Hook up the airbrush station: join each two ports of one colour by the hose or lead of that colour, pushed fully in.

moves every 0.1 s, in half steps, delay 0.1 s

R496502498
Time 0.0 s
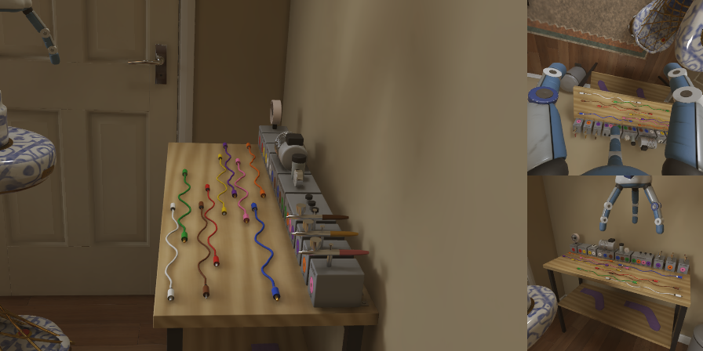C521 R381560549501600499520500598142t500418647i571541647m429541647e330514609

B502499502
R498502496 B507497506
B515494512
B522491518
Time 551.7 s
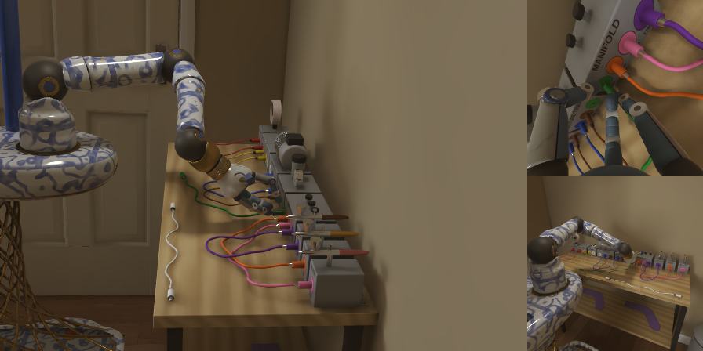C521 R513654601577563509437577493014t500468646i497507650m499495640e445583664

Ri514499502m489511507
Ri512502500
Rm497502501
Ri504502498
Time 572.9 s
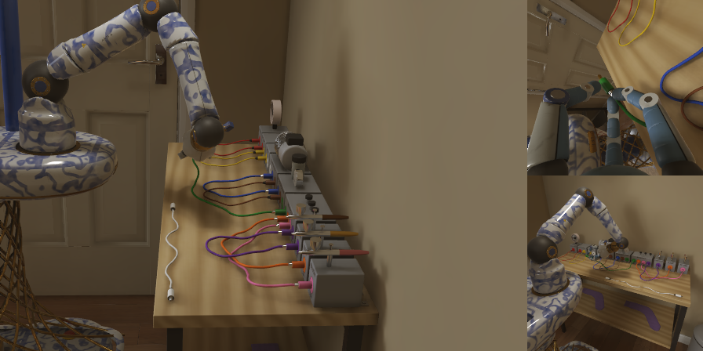C521 R462638657483547587509588454015t500468646i506501644m492501644e435545634

R524462462510536500500
R529466461506538499500e479472504
R531468460502538498500e478470509
R534470458502538498500e478470509
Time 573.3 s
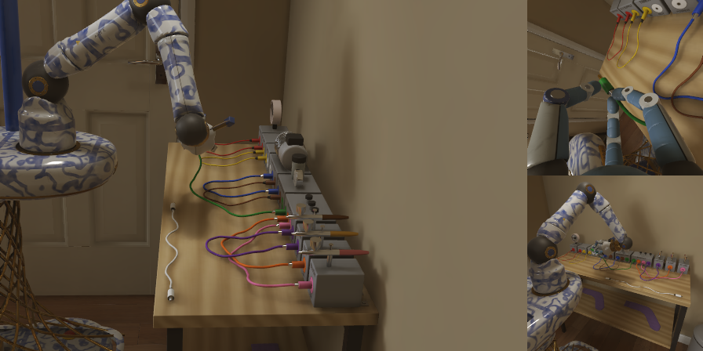C521 R469629649508540591496592460015t500468646i506501644m492501644e432541628

R534476456502538500500
R538482457502538500500
R538488457500538498500
R540498455500538498500
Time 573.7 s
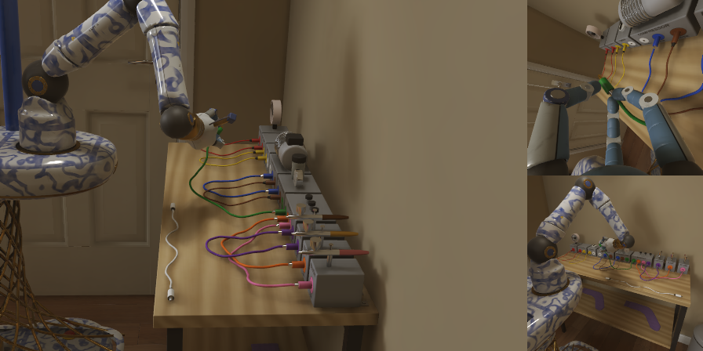C521 R477623640533539586485592464015t500468646i506501644m492501644e428536626

R540508455500538500500
R540518457500540500500
R539524459500540500500
R539530463498538500500
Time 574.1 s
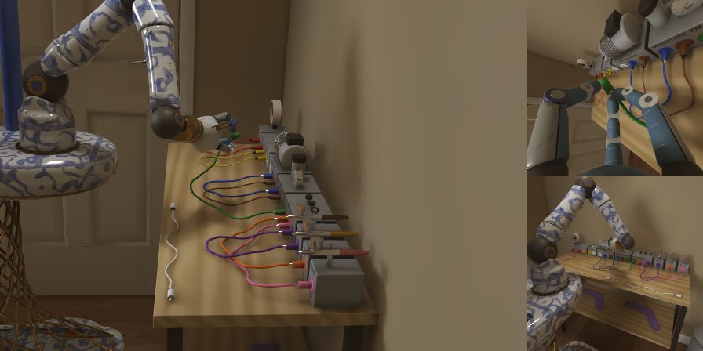C521 R487623631557538573476592470015t500468646i506501644m492501644e427535624

R536536465498538500500
R533542468498540500500
R533544470498540502500
R526546475494536507500
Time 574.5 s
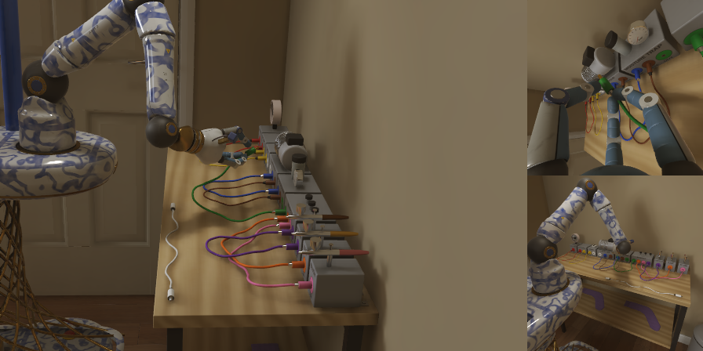C521 R496630623575538554469592478014t500468646i506501644m492501644e429538624

R521550480493534513500
R513552488492534519500
R510554494490534520500
R509554496491532521500
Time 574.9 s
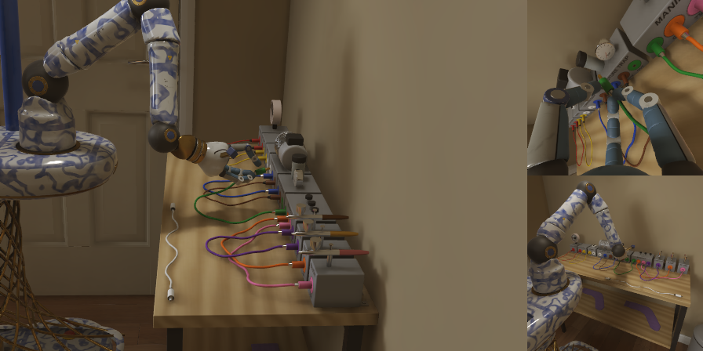C521 R501641618583547531456589485014t500468646i506501644m492501644e432540629

R509554498493530521500
R511550498495522515500
R513544499496512509500
R509528498499506504500
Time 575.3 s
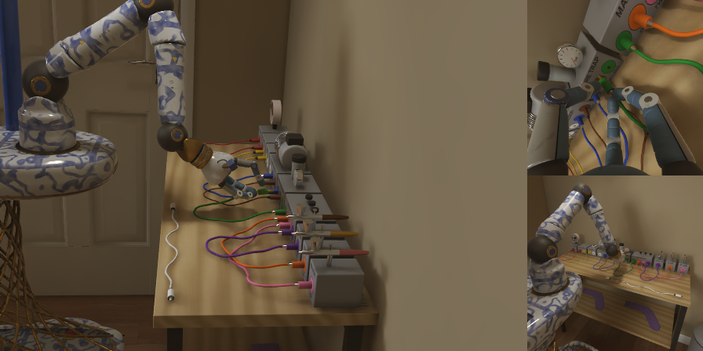C521 R503652617580559512442581492014t500468646i506500644m492501644e434542637

hold
hold
hold
R501502496
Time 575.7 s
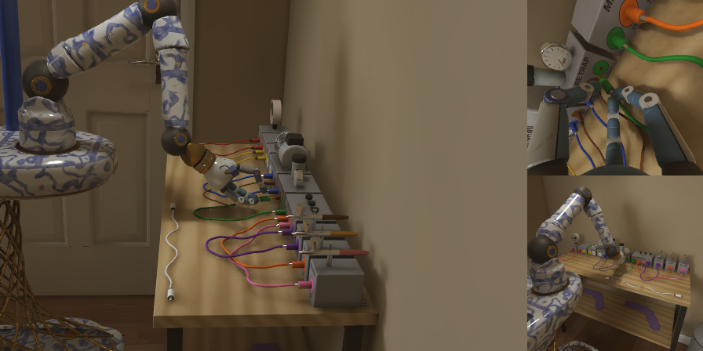C521 R504655617579560509440580493014t500468646i506500644m492501644e435545638

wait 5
R501500496
hold
hold
hold
R504506491
R509512486
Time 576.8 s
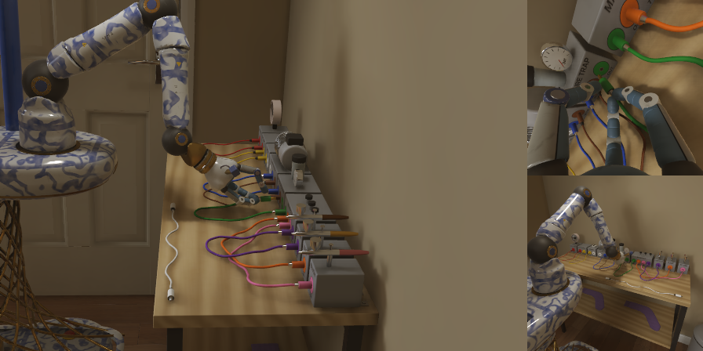C521 R505655617579560510440580493014t500468646i506500644m492501644e435545638

R513512486
R514508493
R511506496
R506506499
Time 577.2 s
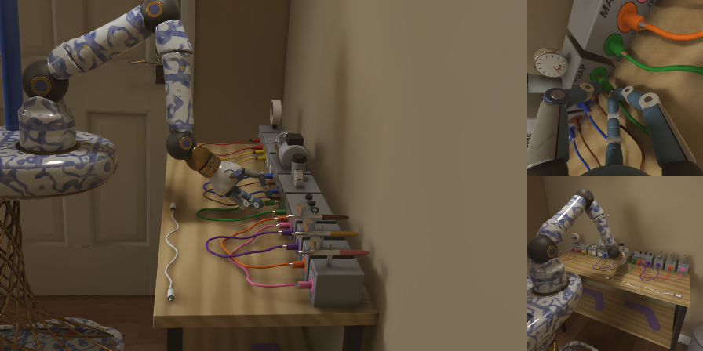C521 R508657615579560510440580493014t500468646i506500644m492501644e437547637

hold
hold
hold
R501502496
R500504498
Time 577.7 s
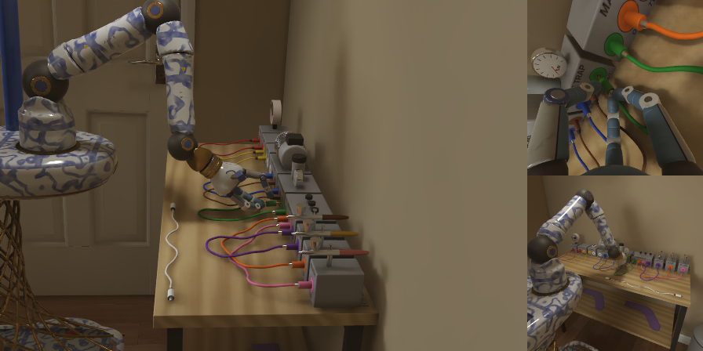C521 R508658616579560510440580493014t500468646i506500644m492501644e437548637

R502504500
R504506501
R504506501
R504506501
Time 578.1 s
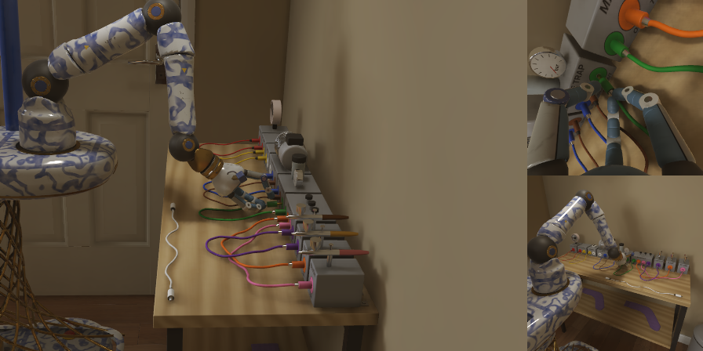C521 R509659616579560510440580493014t500468646i506500644m492501644e438549637

R504502499500500502500
R507498495499498506500
R507494495498494510500
R508492493499494514500
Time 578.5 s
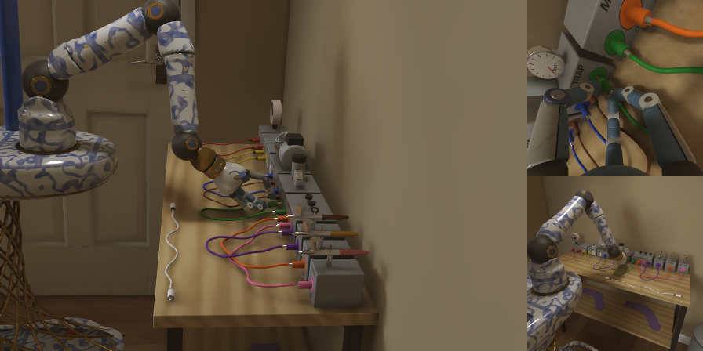C521 R510659616577563510438578492015t500468646i506501644m492501644e438548637

R510492494499494516500i497502500m505501500
R510490492499494514500i496503500m509502499
R508494493498496508500i493504499m513502498
R505498495i488500495m517499494
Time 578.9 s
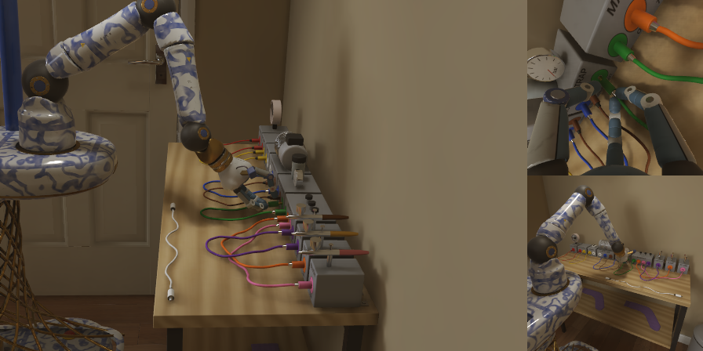C521 R511657616570570513430571489019t500468646i509505647m492505647e435544634

Ri483495491m519494490
Ri479491486m520490486
hold
R509500498
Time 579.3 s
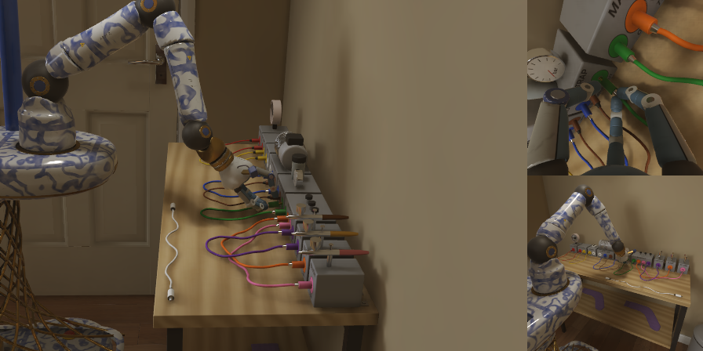C521 R511657616569571512430570488018t500468646i509505647m494505647e434544634

R514498501m503497497
R516498501m504495494
R516500499m507494493
R519500498m513491490
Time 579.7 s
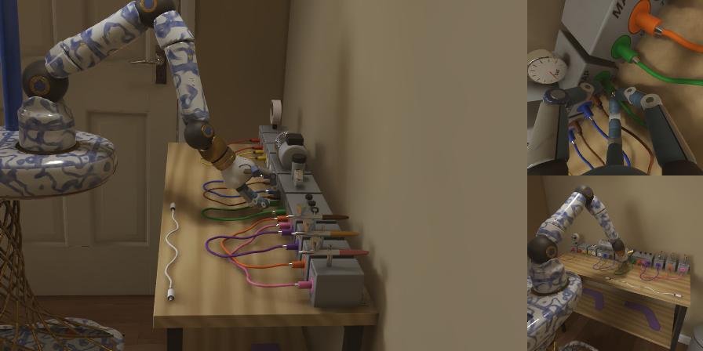C521 R512656616569571512430570488018t500468646i506505645m490505645e434544634

R521500498m517490491
R523500499m515492494
R525500499
hold
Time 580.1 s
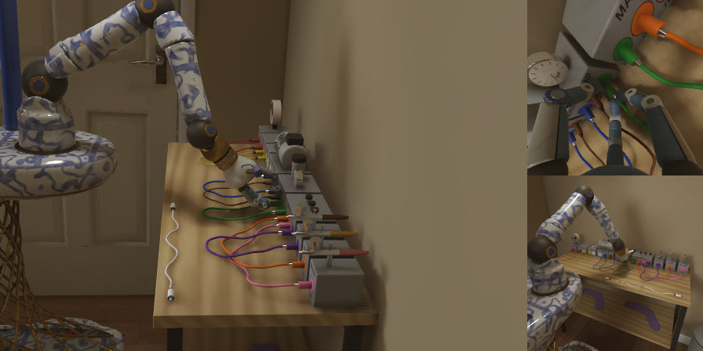C521 R513656616569572512429570488021t500468646i505508645m488507646e435544634

hold
Rm514496496
R516502501m515495495
hold
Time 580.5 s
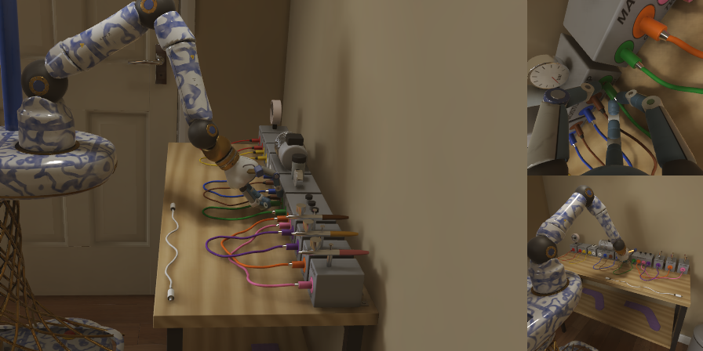C521 R514656616569572512429570488021t500469646i503509644m486505648e435544634

hold
R520504500504500482500
R523504499507500467500
R525506499509500459500
R529506500507502457500
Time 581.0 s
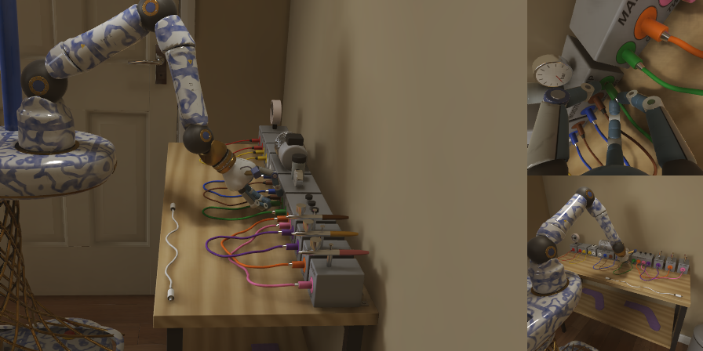C521 R514656616576564514437577489023t500468646i503510645m486507648e437547634

R533506501506502460500
R536504502506502464500
R538504502504502474500i488490492
R538502502
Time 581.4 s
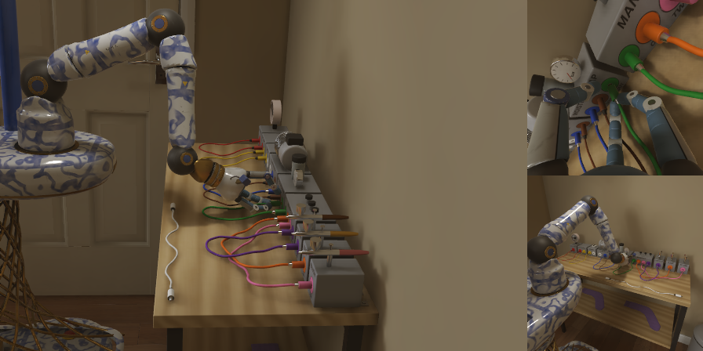C521 R514656616589543516457590493025t500468646i502511644m484510648e442556633

Ri489490493
Rm511494497
hold
hold
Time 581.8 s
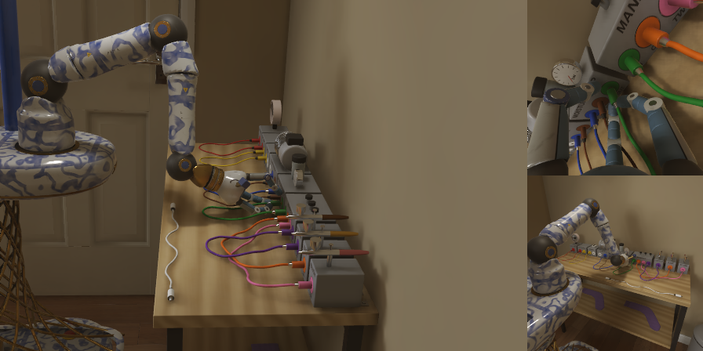C521 R516657615590540516461592494028t500468646i498512640m479509651e443559633

R517498508
R509500508
R503502507
R501502506
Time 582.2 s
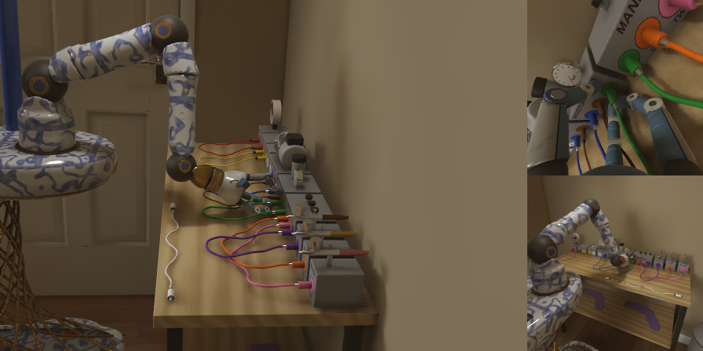C521 R515657615591539515462592494028t500468646i499511640m479509651e443559633

R503500505
Ri491492495m513496495
hold
Ri490493495m512495496
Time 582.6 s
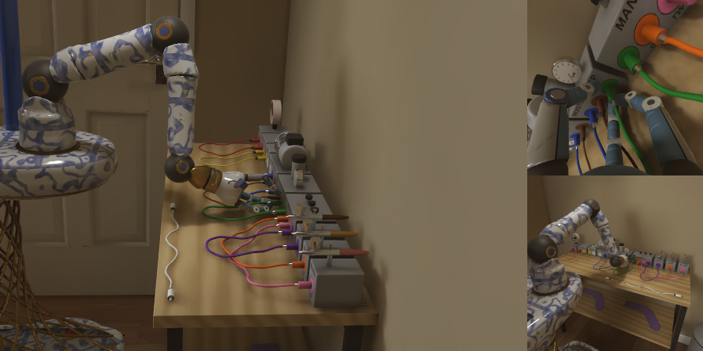C521 R514657615591538515462592494024t500468646i500508642m481507651e443559633

R505500503i506504502m508499495
Ri514508504m509501495
hold
Ri516508504m507500497
Ri505503501m505499497
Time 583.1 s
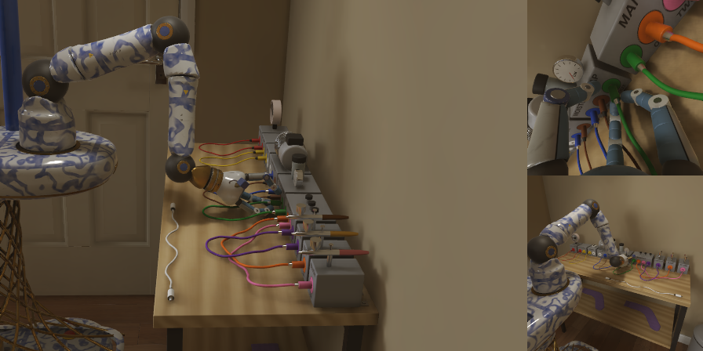C521 R515657616591538516463593494028t500468646i511514645m487509647e443559633

Ri496498499m505499497
Ri492495498m505500496
Ri493496498m505500496
Ri496498499
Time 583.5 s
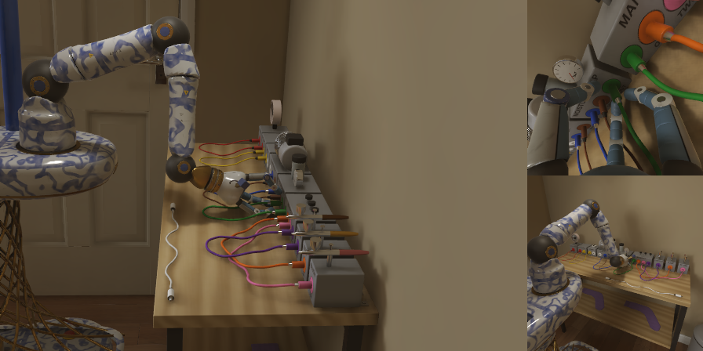C521 R515657616591537516463593494028t500468646i512515645m489509645e444559633

Ri497498499
Ri495498499
Ri494497499
Ri494497499
Rt500503500i507496502m494499502
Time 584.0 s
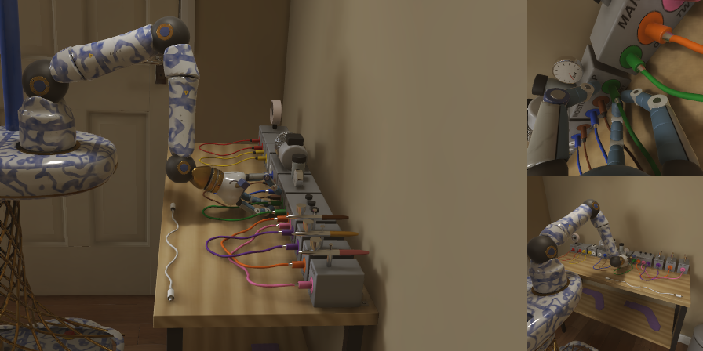C521 R515657616591537516463593494025t500468646i508513645m490510644e444560633

R492500498501504496500t500508500
R486502499502508492500t500504500i504494501m496499502e503510542
R484504499500508490500t500508497i487490494m511492495e506516550
R486504499500508492500t500517492i474484483m525485485e504514548
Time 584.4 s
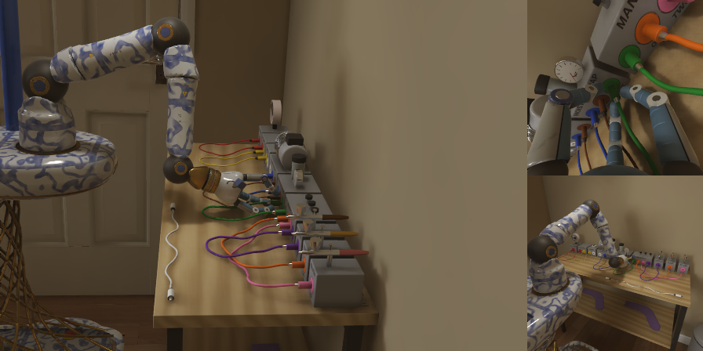C521 R514657616593535513465594496024t500474646i514509646m485509646e444561634

Rt500520490i473484480m527485481
R497502497501502496500t500498503i513510503m491508503
Rt500491507i515513504m489511504
R498500498t500489507i517514504m488512503
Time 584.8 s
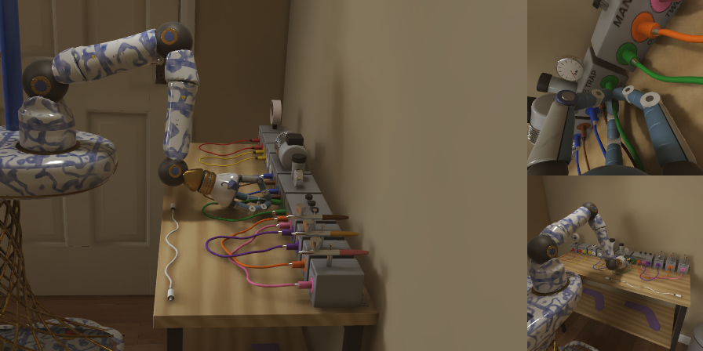C521 R512657616595531510469595497005t500487641i507501643m490503644e445563638

Rt500496502i507505502m491508502
Rt500501500i500499500
Ri497497500
Rm499500501
